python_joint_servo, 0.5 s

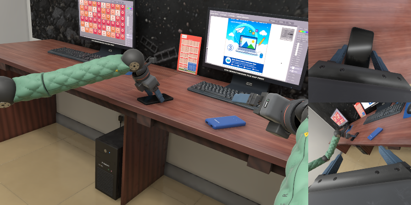R joints -5 58 26 110 -68 60 -20, 674 -561 201, 64 71 -29, 59 -70 -40, 110. L joints 55 12 -50 80 -151 77 30, 990 -55 17, 58 -17 -80, -29 -96 0, 72. Torso joints 535. Camera 13 -720 441, 77 53 -36, 59 -81 8
right.servo_j([-0.092, 1.013, 0.450, 1.922, -1.179, 1.053, -0.354])
right.gripper.move(0.110)
left.servo_j([0.960, 0.203, -0.872, 1.393, -2.633, 1.342, 0.523])
left.gripper.move(0.072)
torso.move(0.535)

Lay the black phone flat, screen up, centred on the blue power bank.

right.servo_j([-0.094, 1.011, 0.450, 1.921, -1.178, 1.053, -0.356])
left.servo_j([1.049, 0.165, -0.936, 1.371, -2.586, 1.371, 0.573])
left.gripper.move(0.060)
torso.move(0.536)
